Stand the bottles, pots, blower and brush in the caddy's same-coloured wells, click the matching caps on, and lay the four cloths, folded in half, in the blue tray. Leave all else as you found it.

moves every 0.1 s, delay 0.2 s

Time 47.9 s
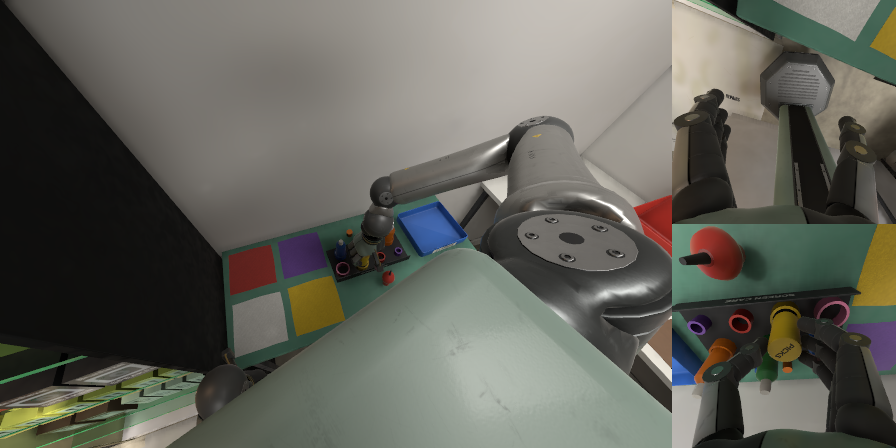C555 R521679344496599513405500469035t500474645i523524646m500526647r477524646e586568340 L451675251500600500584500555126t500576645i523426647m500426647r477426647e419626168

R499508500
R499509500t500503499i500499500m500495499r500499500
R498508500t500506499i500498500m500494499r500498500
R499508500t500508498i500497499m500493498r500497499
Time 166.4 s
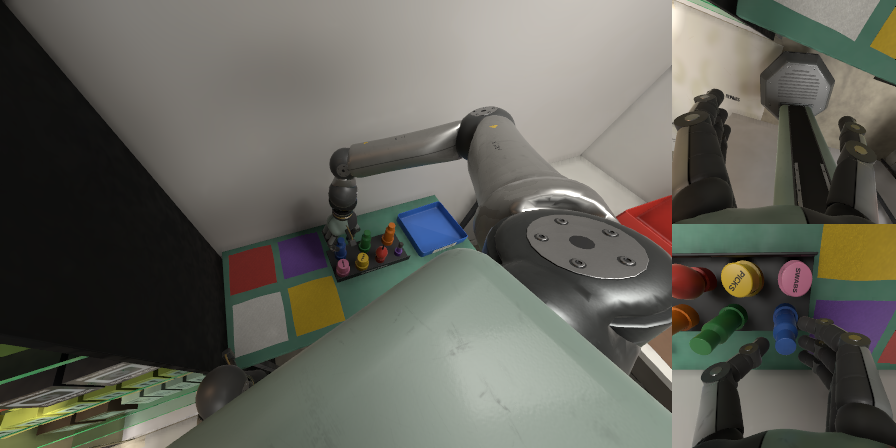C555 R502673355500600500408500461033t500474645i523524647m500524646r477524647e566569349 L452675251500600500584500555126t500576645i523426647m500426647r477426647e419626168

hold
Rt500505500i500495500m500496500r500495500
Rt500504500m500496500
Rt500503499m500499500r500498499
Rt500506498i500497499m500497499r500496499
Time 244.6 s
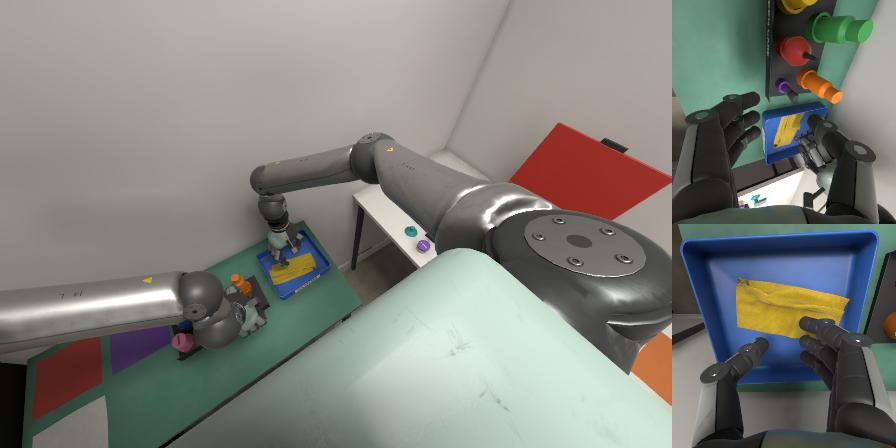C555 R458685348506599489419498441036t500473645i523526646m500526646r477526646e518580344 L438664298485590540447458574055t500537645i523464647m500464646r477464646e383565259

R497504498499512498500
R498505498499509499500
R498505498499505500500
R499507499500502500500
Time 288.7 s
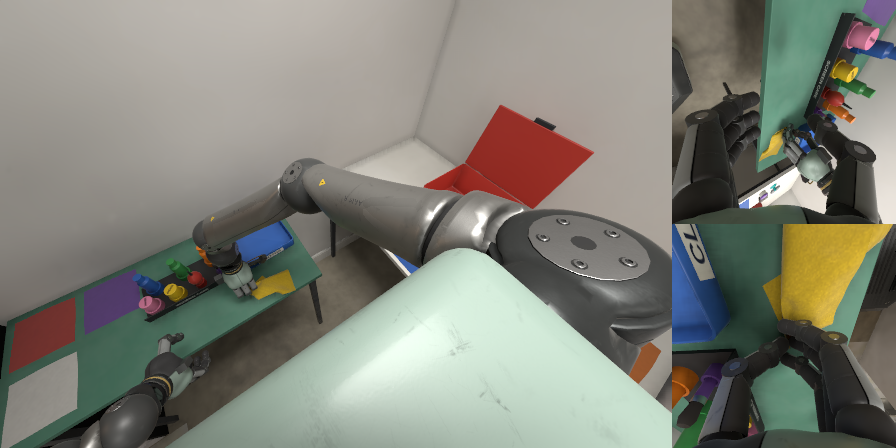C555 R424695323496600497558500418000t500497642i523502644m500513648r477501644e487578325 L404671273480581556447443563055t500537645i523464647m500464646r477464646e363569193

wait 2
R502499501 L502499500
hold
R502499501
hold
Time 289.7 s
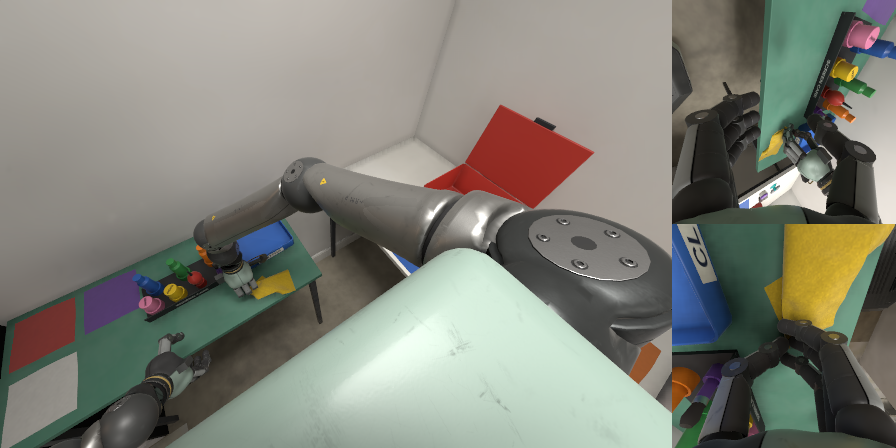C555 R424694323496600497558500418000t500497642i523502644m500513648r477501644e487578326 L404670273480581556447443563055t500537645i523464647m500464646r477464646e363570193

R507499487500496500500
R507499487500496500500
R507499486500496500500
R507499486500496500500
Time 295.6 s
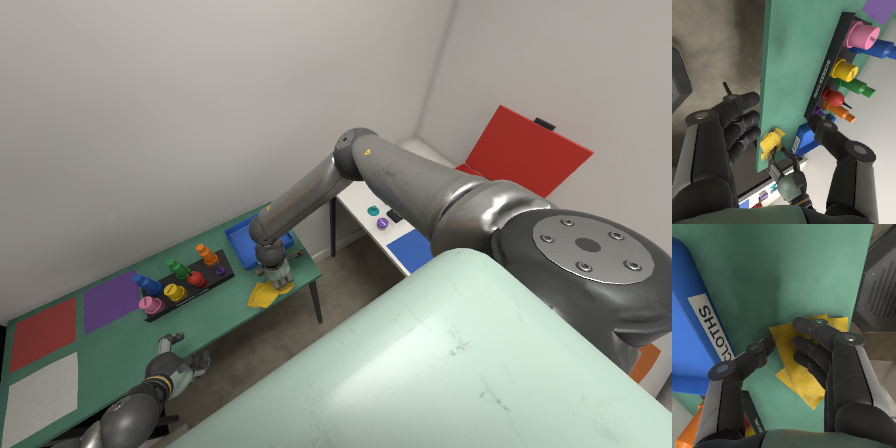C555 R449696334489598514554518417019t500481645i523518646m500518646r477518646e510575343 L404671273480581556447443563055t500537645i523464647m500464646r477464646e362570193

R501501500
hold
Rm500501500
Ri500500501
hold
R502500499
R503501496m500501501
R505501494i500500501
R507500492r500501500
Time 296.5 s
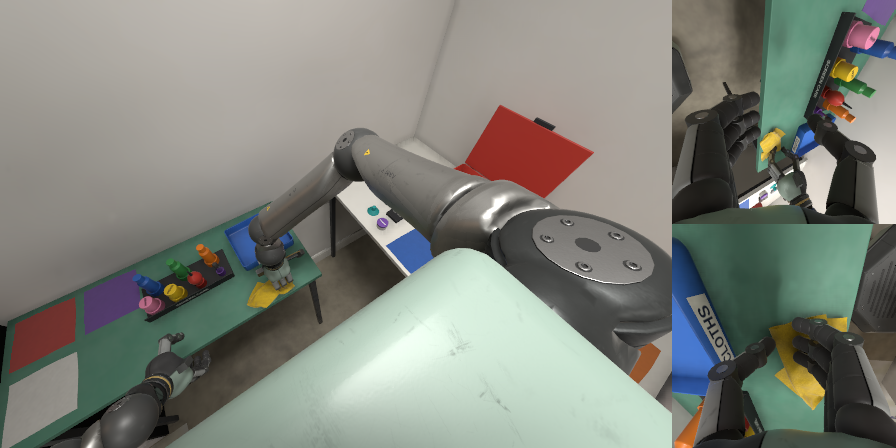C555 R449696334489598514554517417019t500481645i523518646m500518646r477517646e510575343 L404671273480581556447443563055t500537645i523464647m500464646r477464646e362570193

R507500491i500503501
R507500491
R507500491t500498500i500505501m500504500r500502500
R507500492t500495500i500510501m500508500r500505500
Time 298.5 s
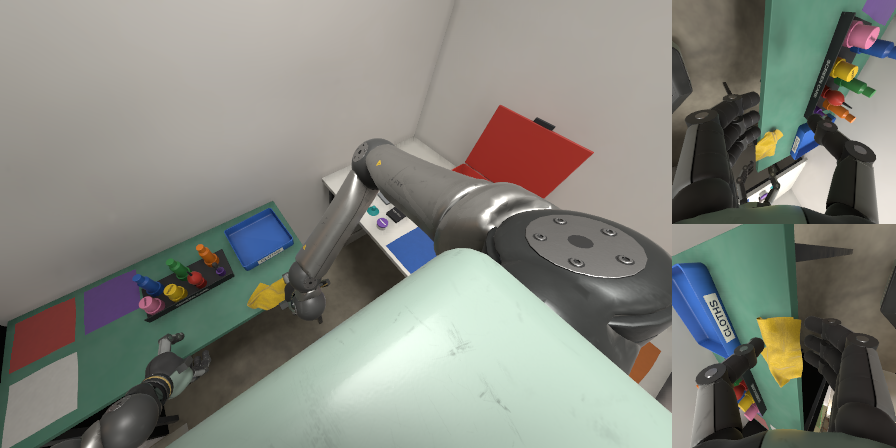C555 R463691318466584543543554428046t500467645i523532647m500531646r477532646e519582344 L404671273480581556447443563055t500537645i523464647m500464646r477464646e362570193

R505517497504500503500
R504515498503500503500
R503512498503500502500
R503507498
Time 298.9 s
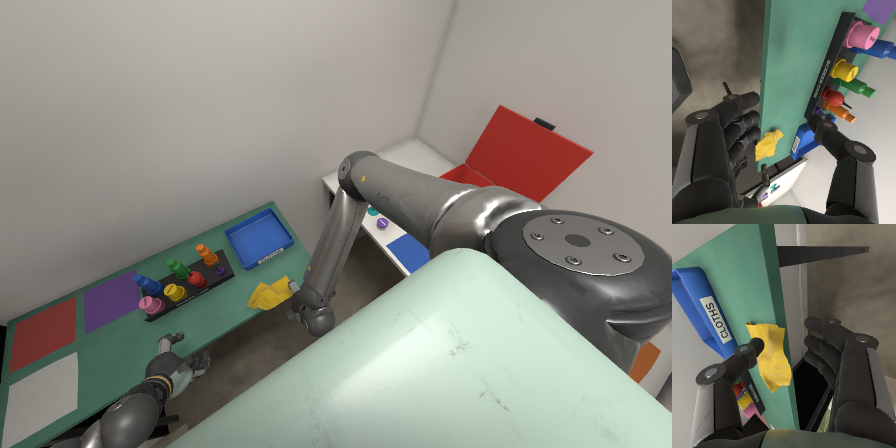C555 R466698315460576551538564434046t500467645i523532647m500531646r477532646e511586339 L404671273480581556447443563055t500537645i523464647m500464646r477464646e362570193

hold
hold
hold
Re506502502
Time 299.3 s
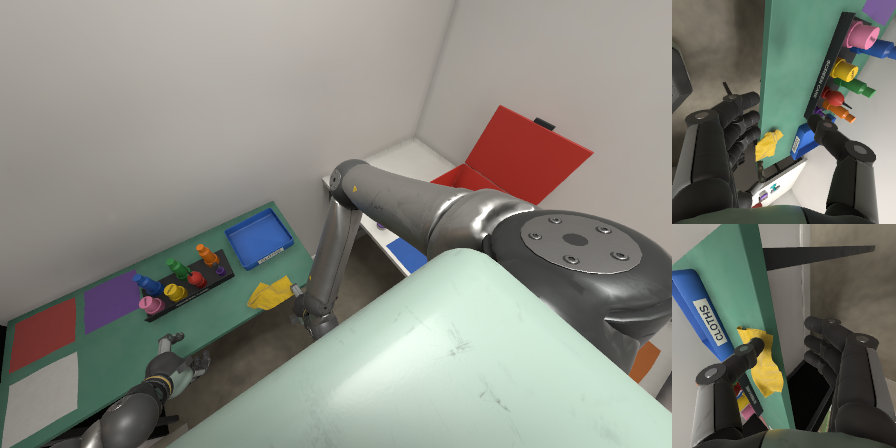C555 R467701315459574553537567435046t500467645i523532647m500531646r477532646e508588336 L404671273480581556447443563055t500537645i523464647m500464646r477464646e362570193

Re514504505
Re519507505
Re519507504
Re518508503
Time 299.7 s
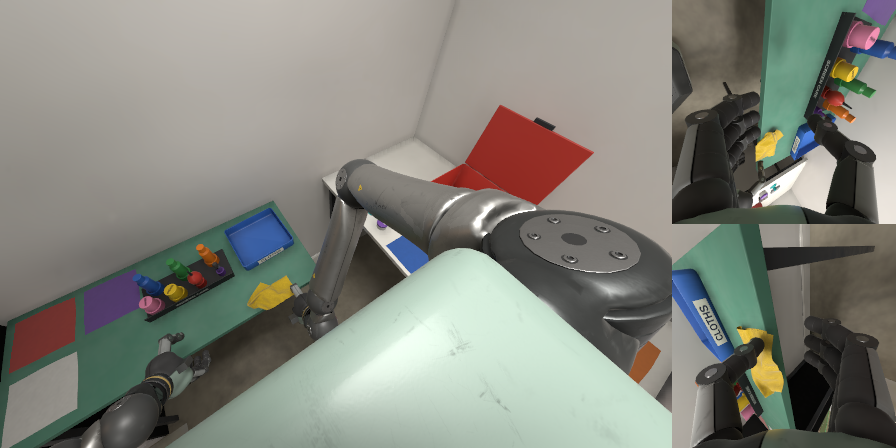C555 R467701315459574553537567435046t500467645i523532647m500531646r477532646e511589337 L404671273480581556447443563055t500537645i523464647m500464646r477464646e363570193

Re518509502
Re518510501
Re517510499
R501499500e518512497
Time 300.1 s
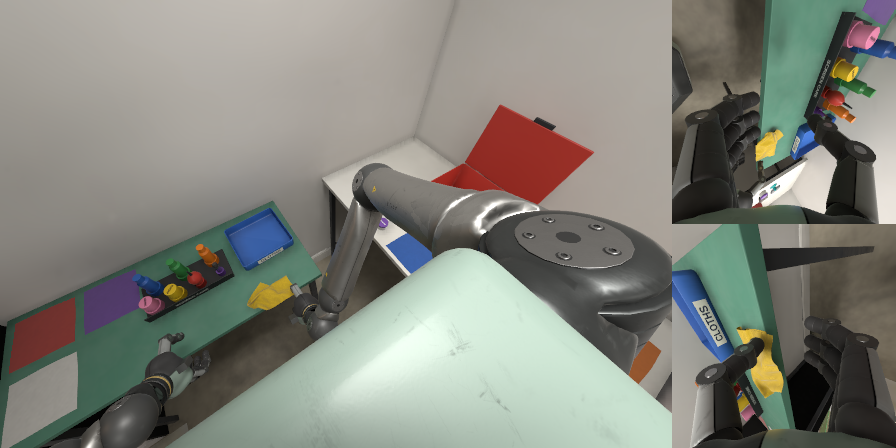C555 R466701315460574553537566435046t500467645i523532647m500531646r477532646e520593339 L404671273480581556447443563055t500537645i523464647m500464646r477464646e362570193

Re519513496
Re518514495
Re519516493
Re521517491
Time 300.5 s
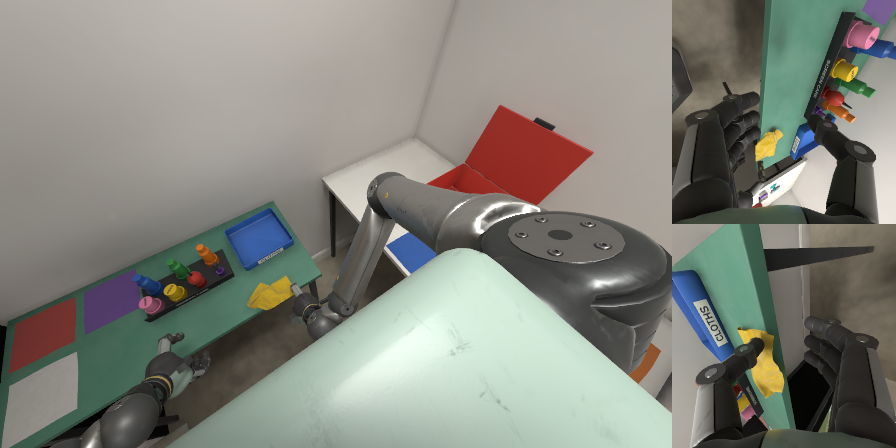C555 R466701315459574553537566435046t500467645i523532647m500531646r477532646e528598338 L404671273480581556447443563055t500537645i523464647m500464646r477464646e362570193

Re522518488
Re523519486
R502500500e524519484
Re525520482
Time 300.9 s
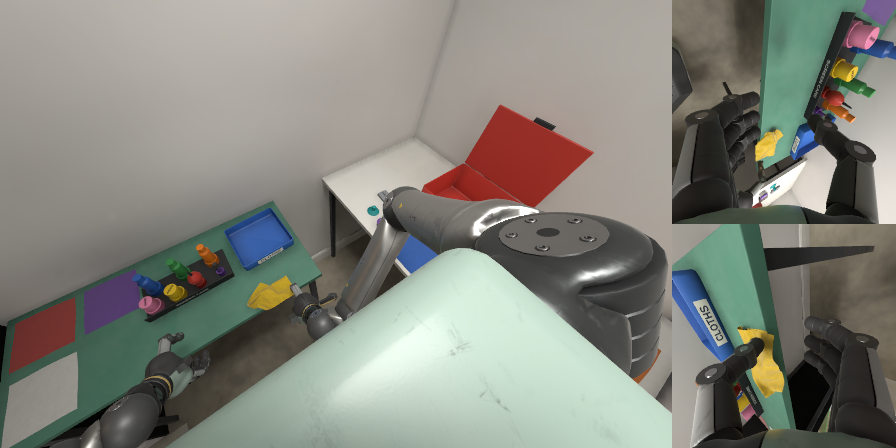C555 R466701315459574553537566435046t500467645i523532647m500531646r477532646e538605334 L404671273480581556447443563055t500537645i523464647m500464646r477464646e362570193

R501499501500500501500e525518481 L502500500t500498500i500502500m500502500r500502500
R498499506499500503500e522509489 L506503502501500500500t500495500i500505500m500505500r500505500e502508501
R495498510497500506500 L511507505502500499500t500498500i500501500m500501500r500501500e504516501
R495497512496500507500 L516511508503500499500t500494499i500503500m500503500r500503500e506523507
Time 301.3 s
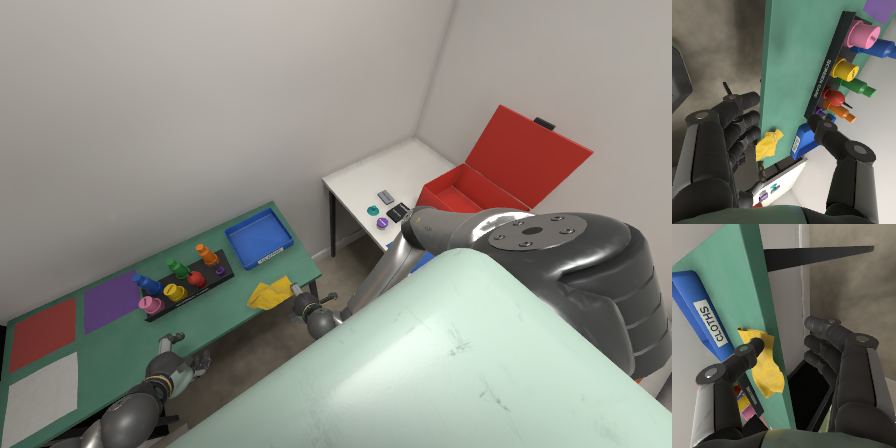C555 R466701315459574553536566435046t500467645i523532647m500531646r477532646e549613327 L404671274480580556447443563054t500537645i523465647m500465646r477465646e362570193

R494497512495500507500 L519513511504499499500t500498500m500502500r500502500e508528511
R494497512496500507500 L521514511504499499500t500496500i500502500m500502500e511531511
R496497509497500506500t500502500i500498500m500498500r500499500 L521515511504499499500t500492498i500505499m500505499r500505499e512531511
Rt500501500i500499500m500499500r500500501 L522515511504499499500t500498500i500501500m500501500r500501500
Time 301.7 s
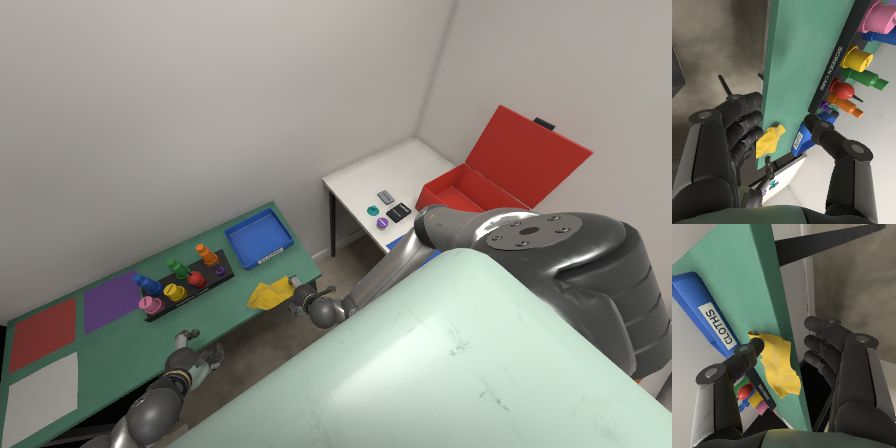C555 R463700321452573548529565430046t500467645i523532647m500531646r477532646e556612327 L411676278481578559445442560047t500533645i523468647m500468646r477468647e365579196

R501498499499499501500t500505499i500498500m500498500r500498500 L522514511504500499500t500502500
R501497497t500502500r500499500 L521514511505500499500t500504501
R501497497t500505500i500495500m500495500r500495500 L520515511505499499500
R501498497t500504500i500495500r500495500 L521515512504499499500
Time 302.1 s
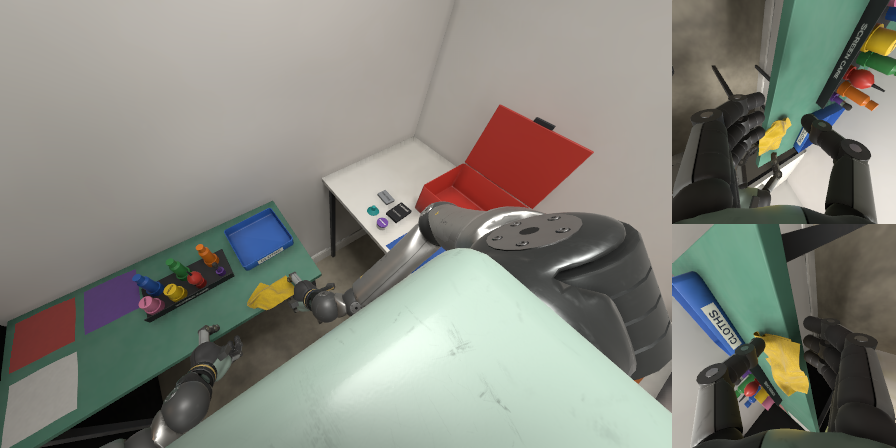C555 R462699322448572546527565429043t500469645i523530647m500530646r477531647e559611328 L420682283482575564444439556043t500530644i523470647m500470646r477470646e370591202

R502498497t500505500i500493500m500494500r500494500 L520514512504499500500
R502498497t500505500m500495500r500495500 L519514511503500500500
R502498497t500505500i500495500m500494500r500494500 L518512510
R502497497t500504500i500495500 L517511511
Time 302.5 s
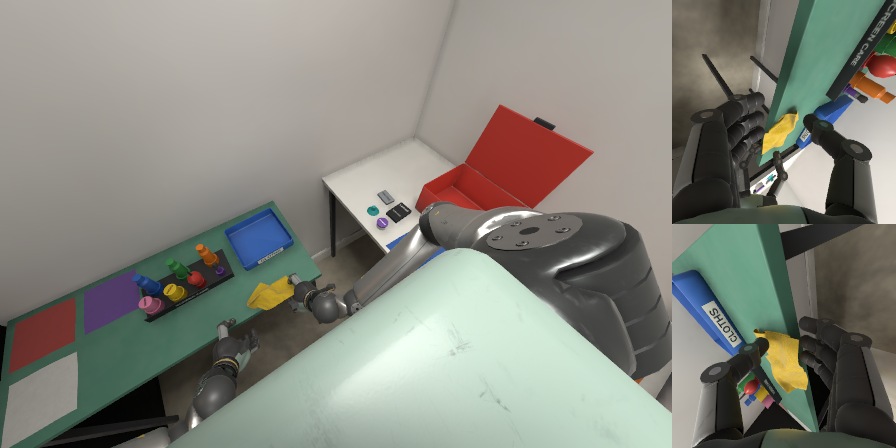C555 R462698321448572546527565429034t500474645i523524647m500525646r477526646e559611328 L428689288482571568442436551045t500532645i523470647m500469646r477470646e377602209

R502497496t500504500i500495500m500494500r500494500 L516512511
Rt500504500i500495500r500495500 L516512511e513510515
R501498497t500504500i500495500m500495500r500495500 L516511510
R501499497t500504500i500495500m500495500r500495500 L515511510
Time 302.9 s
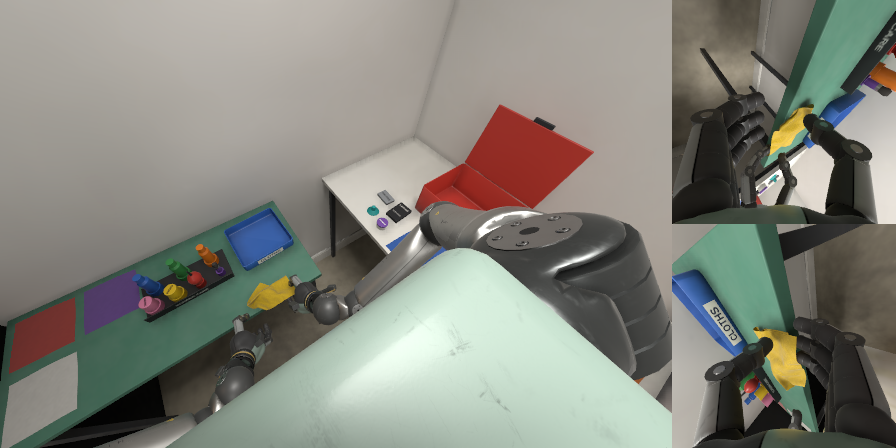C555 R463698320448572546527565429024t500478645i523520647m500520646r477521646e559611328 L435694293483571569442436551045t500532645i523470647m500469646r477470646e383609215

R501501496t500504500i500495500m500495500r500495500 L514511509
R501501497t500504500i500495500m500495500r500495500 L512509508
R501500497t500504500i500495500m500495500r500495500 L510506506
R501500498t500504500i500495500m500495500r500495500
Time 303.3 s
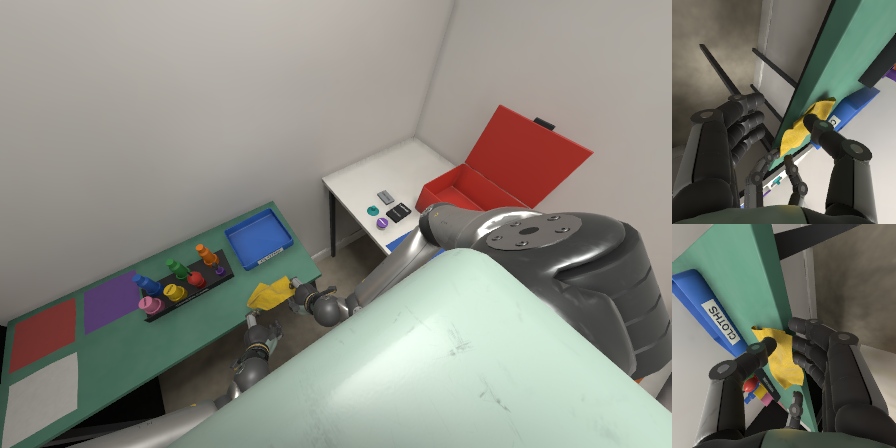C555 R463698319448572546527565429013t500483645i523514647m500514647r477514647e559611327 L442700298483571569442436551045t500532645i523470647m500469646r477470646e389613220

Rt500504500i500495500m500495500r500495500
Rt500504500i500495500m500495500r500495500
Rt500504500i500495500m500495500r500495500
Rt500504500i500494500m500495500r500495500
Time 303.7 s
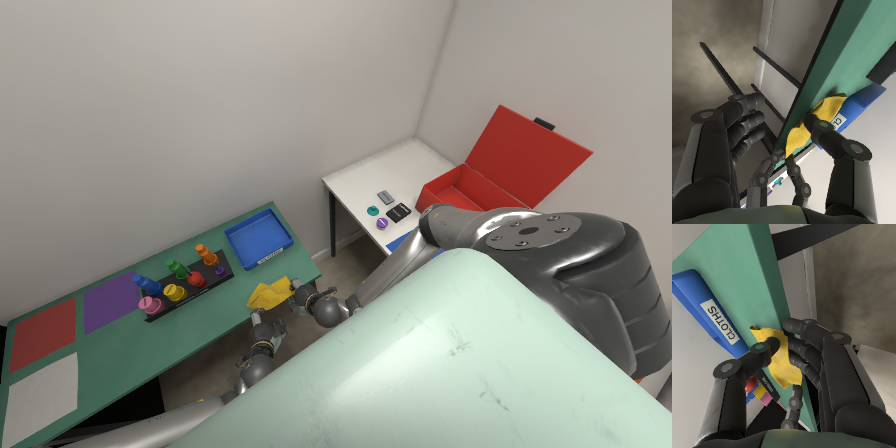C555 R463698319448572546527565429004t500487645i523508647m500508647r477509647e558611327 L443701299483571569442436551045t500532645i523470647m500469646r477470646e392615221

Rt500504500i500494500m500495500r500495500
Rt500505500m500494500r500495500
Rt500506500
R500499499t500503499m500496498r500499499
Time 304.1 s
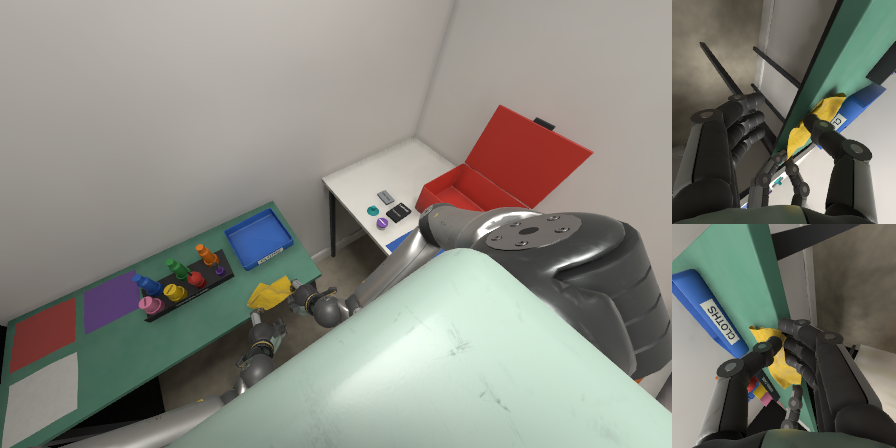C555 R463698319448572546527565429000t500489646i523502647m500505648r477503647e558611327 L443701299483571569442436551045t500532645i523470647m500469646r477470646e392615221

R499500499t500508496i500496498m500493496r500497498 L499500499
Rt500509496m500492497r500496499
R500499499m500491497
hold
hold
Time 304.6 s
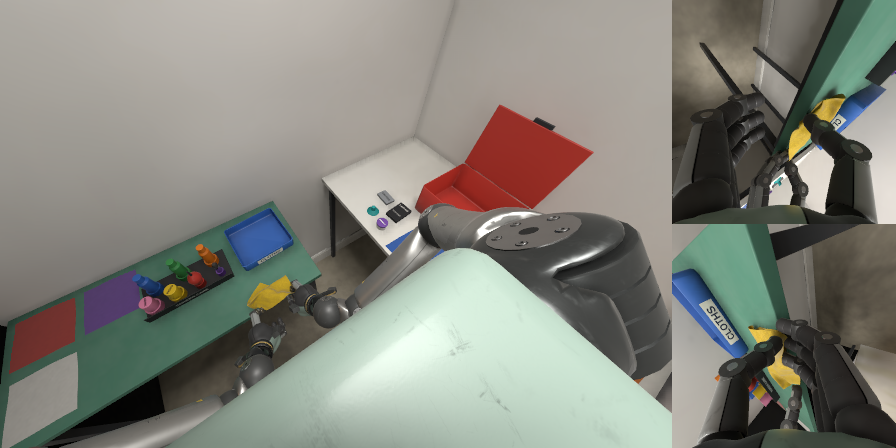C555 R463698318448572546527565429000t500490646i523500647m500506648r477499646e558612327 L443701299483571569442436551045t500532645i523470647m500469646r477470646e391615221

R500498500 L500498499
R498494502500500499500 L497495497501500498500
R497488504499500498500 L494491495501500497500
R495483506498499498500 L492487493500500497500
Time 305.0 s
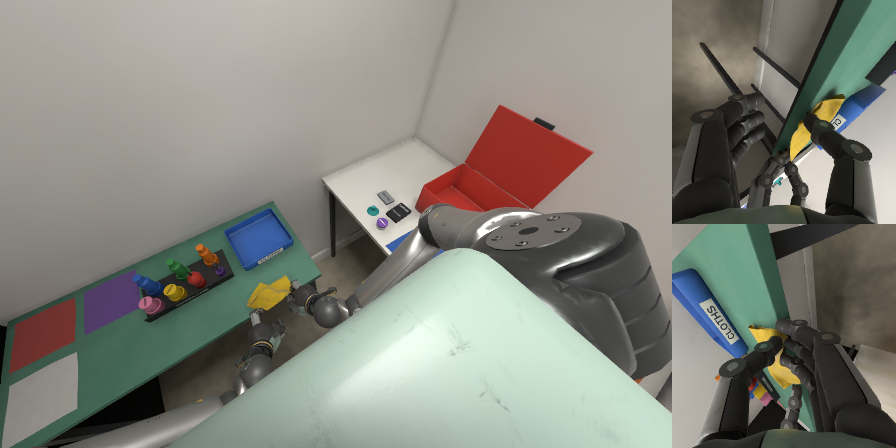C555 R463698318448572546527565429000t500490646i523500647m500506649r477497646e558612327 L443701299483571569442436551045t500532645i523470647m500469646r477470646e391615221

R494481508497499498500 L490485492500501497500t500498500i500502500m500501500r500502500
R495482507497499497500t500509496i500496498 L488484495501501495500i500501500r500501500
R496482506497499496500t500510496i500498499m500490496r500499499 L489483498501501494500t500494499i500503500m500503500r500503500
R496481506498499497500i500498499 L490483502500503492500t500498500i500502500r500502500
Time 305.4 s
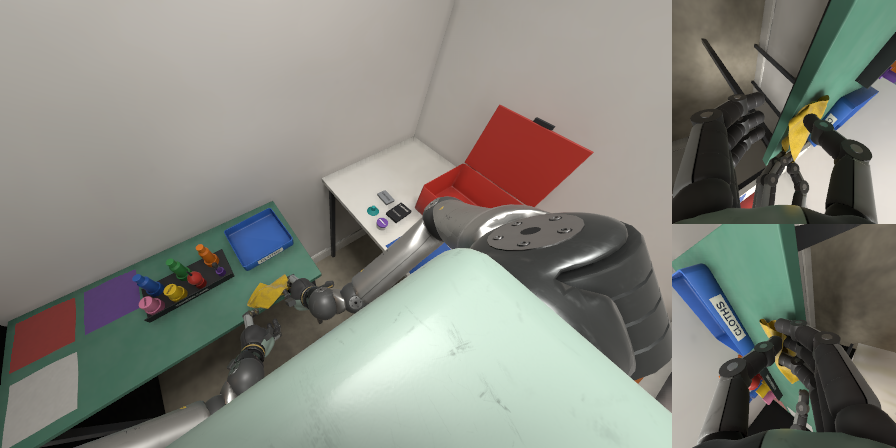C555 R461692321450575543530562427000t500490646i523499646m500506649r477497646e561608330 L440696297486571569440439551045t500532645i523470647m500469646r477470646e386611217

R496481506497499497500t500511495 L490482507500504490500t500496500i500503500r500502500
R496480506497499497500t500512494i500498499m500489495r500499499 L491482509500504489500t500501500i500501500
R496478506497499497500t500513494m500488495r500499499 L491482511499504489500
R496476507496499497500i500498499r500498499 L491483512499504489500i500499500
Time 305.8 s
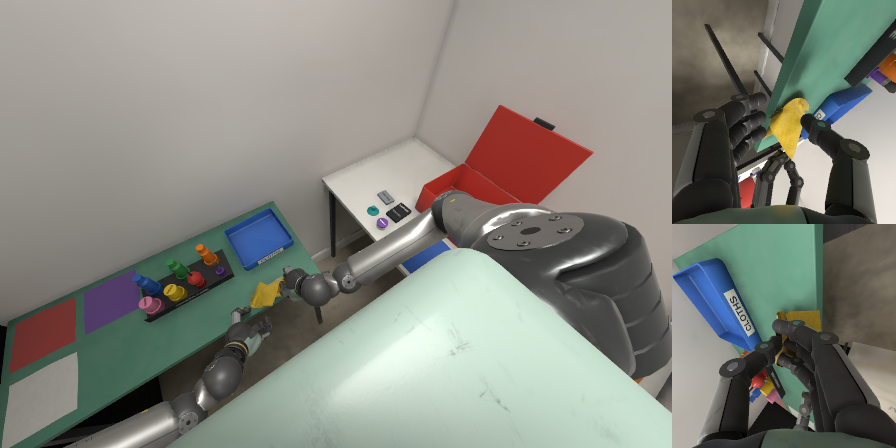C555 R459685324454579540534557425000t500490646i523497645m500506649r477496645e565606331 L435689298497572570435446553039t500529645i523472647m500472646r477472646e377602211

R497475508496499496500t500514493 L492483511500504489500r500499500e487478500
R497474507496498496500t500515493i500498499m500487494 L492483511500504489500
R497474507497498496500 L491484511499504490500
R497475507497499496500 L493487509499503492500
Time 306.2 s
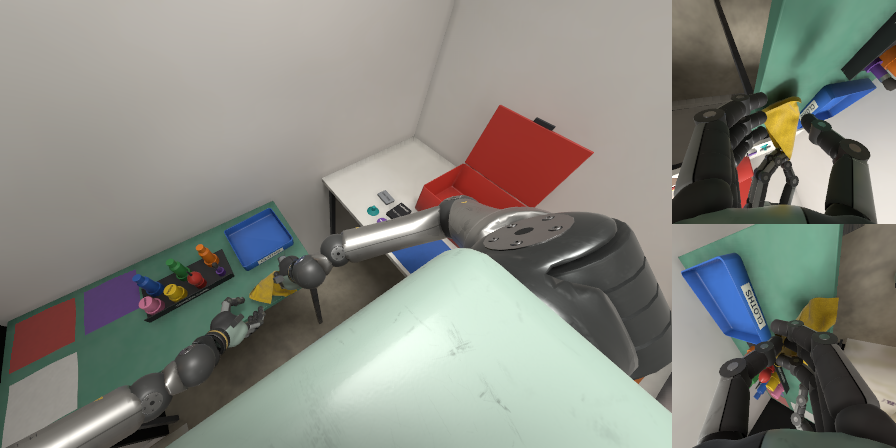C555 R458676327456583535536552423000t500491646i523495644m500507649r477495644e567608328 L432683302511572569430456557039t500529645i523473647m500472646r477473646e371592209

R496475508496499497500 L495490506500502494500
R496475508496499497500e468492514 L498494503500501497500
R496473507496499496500e468472531
R496473507496499496500e472454541
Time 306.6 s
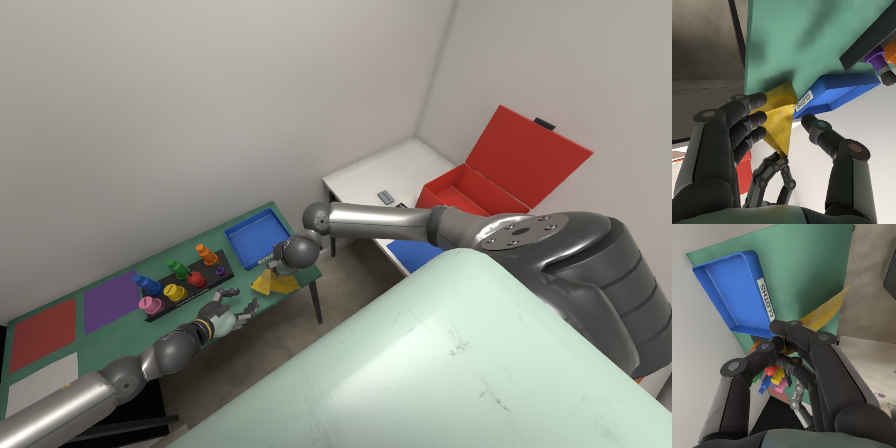C555 R456665330460586530540547421000t500492645i523494643m500508649r477494644e559612326 L429677307524570568428466560040t500530645i523472647m500472646r477472646e368586208

R497475508496499496500e478447539
R497475508497499496500e482450532
R497476507497499496500e485458523
R499482505497499497500e490470514
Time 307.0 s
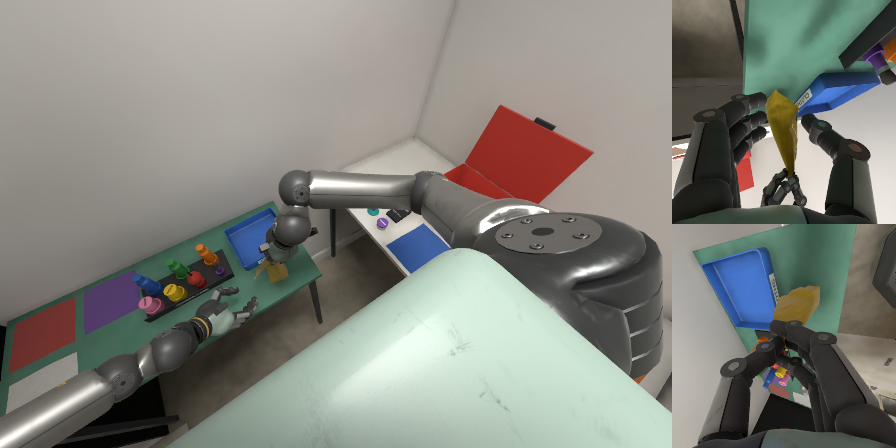C555 R454652334464590524544539419000t500492645i523494643m500508649r477494644e548596341 L429676307525569567428467561040t500530645i523472647m500472646r477472646e368586208

R499488503498499498500e494481508
R500493501e497490504 L501499499
hold
hold
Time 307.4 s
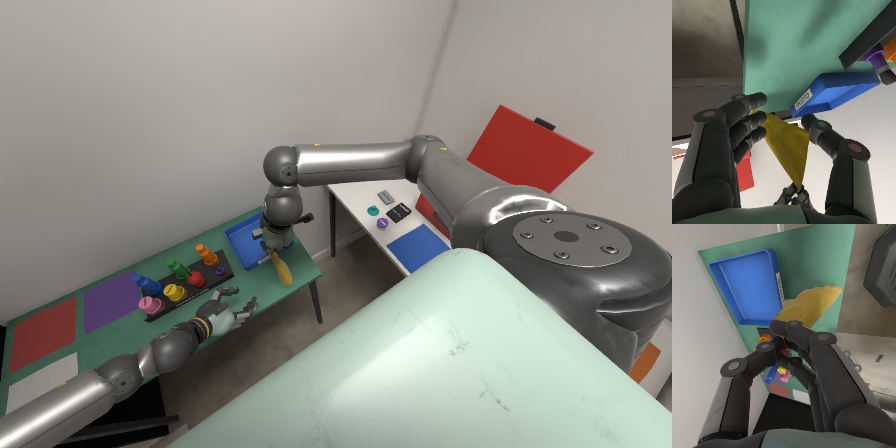C555 R453645337468592520546534418000t500492645i523494643m500508649r477494644e544582348 L429676307525569567428467561040t500530645i523472647m500472646r477472646e368586208

hold
hold
hold
hold
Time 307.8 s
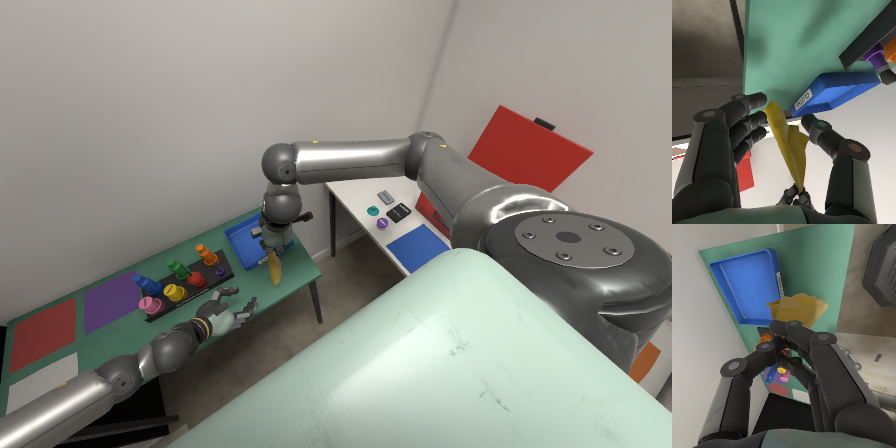C555 R453644337468592520546534418000t500492645i523494643m500508649r477494644e543581348 L429676307525569567428467561040t500530645i523472647m500472646r477472646e368586208

hold
hold
hold
hold
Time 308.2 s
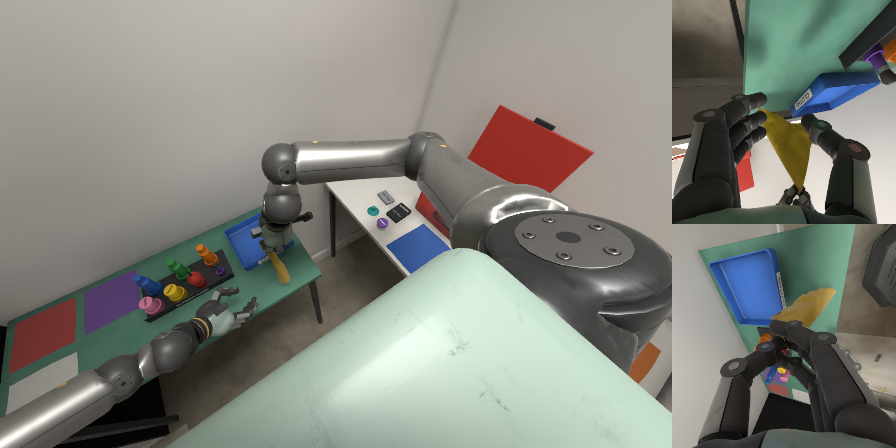C555 R453644337468592520546534418000t500492645i523494643m500508649r477494644e543581348 L429676307525569567428467561040t500530645i523472647m500472646r477472646e368586208

hold
hold
hold
hold
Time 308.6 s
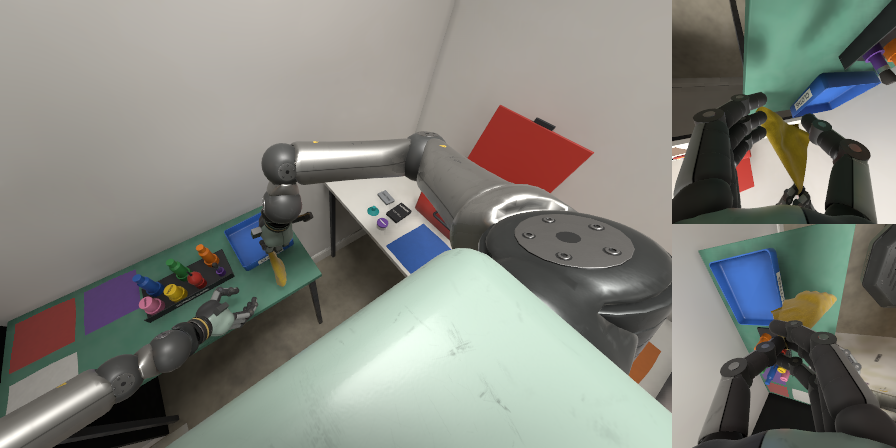C555 R453644337468592520546534418000t500492645i523494643m500508649r477494644e543581348 L429676307525569567428467561040t500530645i523472647m500472646r477472646e368586208

hold
hold
hold
hold
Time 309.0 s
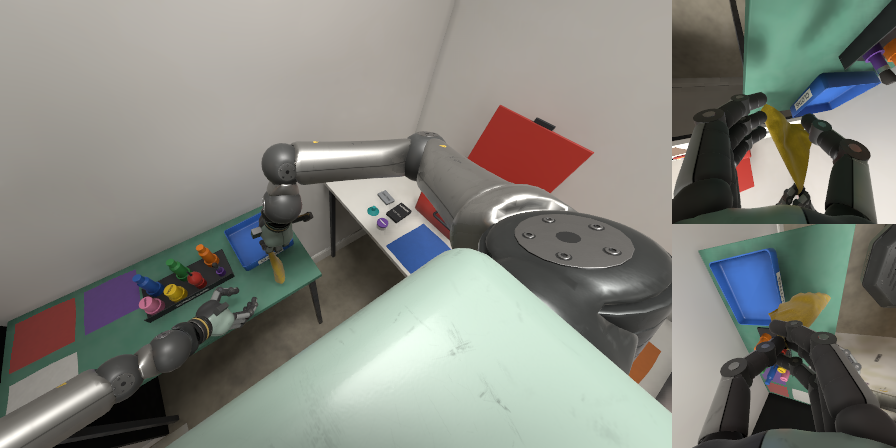C555 R453644337468592520546534418000t500492645i523494643m500508649r477494644e543581348 L429676307525569567428467561040t500530645i523472647m500472646r477472646e368586208

hold
hold
hold
hold
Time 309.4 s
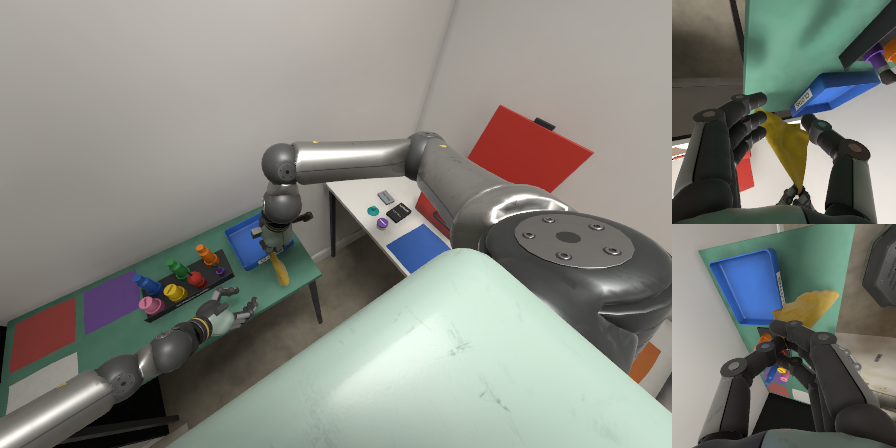C555 R453644337468592520546534418000t500492645i523494643m500508649r477494644e543581348 L429676307525569567428467561040t500530645i523472647m500472646r477472646e368586208

hold
hold
hold
hold
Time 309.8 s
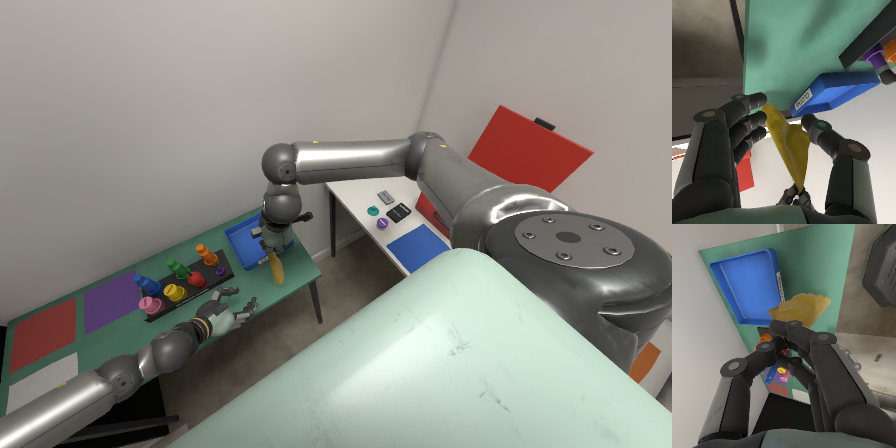C555 R453644337468592520546534418000t500492645i523494643m500508649r477494644e543581348 L429676307525569567428467561040t500530645i523472647m500472646r477472646e368586208

hold
hold
hold
hold
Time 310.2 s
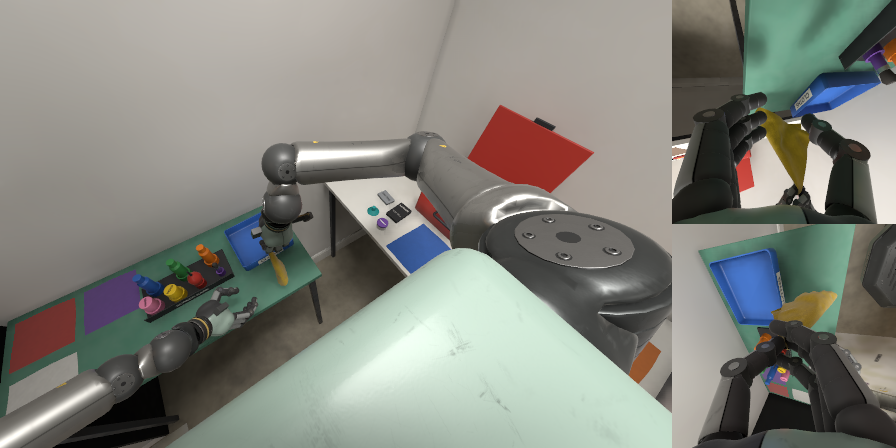C555 R453644337468592520546534418000t500492645i523494643m500508649r477494644e543581348 L429676307525569567428467561040t500530645i523472647m500472646r477472646e368586208

hold
hold
hold
hold
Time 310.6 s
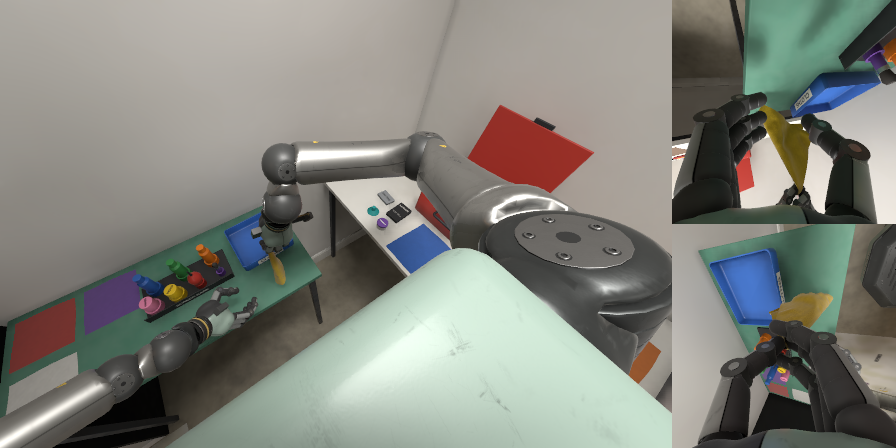C555 R453644337468592520546534418000t500492645i523494643m500508649r477494644e543581348 L429676307525569567428467561040t500530645i523472647m500472646r477472646e368586208

hold
R501499499500497500500
R502499499501494500500e505493503
R503499499501490500500e507488504
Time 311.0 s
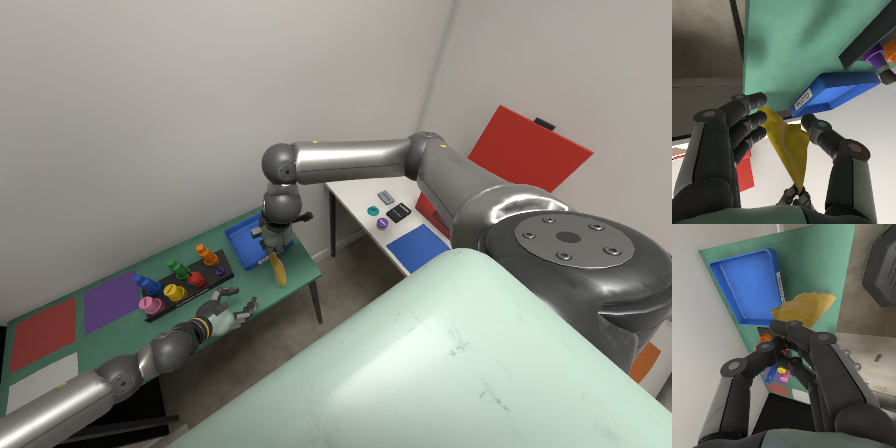C555 R453644337468592520546534418000t500492645i523494643m500508649r477494644e543581348 L429676307525569567428467561040t500530645i523472647m500472646r477472646e368586208

R503499499502487499500e509485506
R503500499502486499500e510484506
R503499499502485500500e509484504
R503499499502485500500e508485503
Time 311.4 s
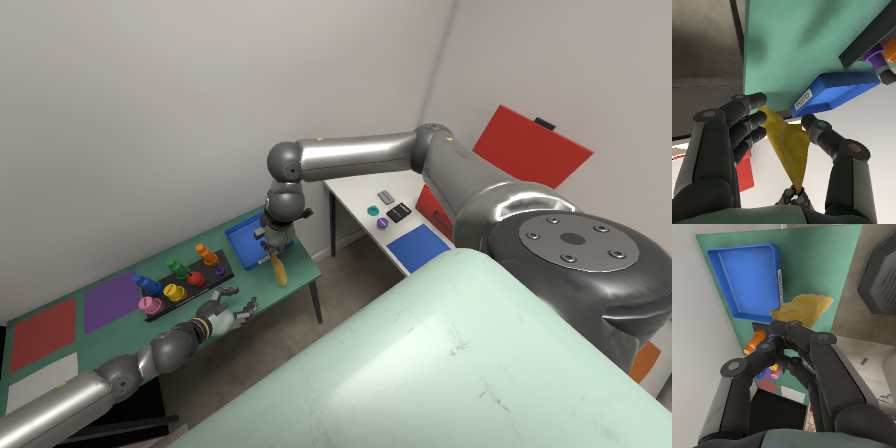C555 R454644337466592518556535424000t500492645i523494643m500508649r477494644e546576350 L429676307525569567428467561040t500530645i523472647m500472646r477472646e368586208

R504499499502485499500
R504499498502485499500
R504499498502486500500
R503499498502485500500
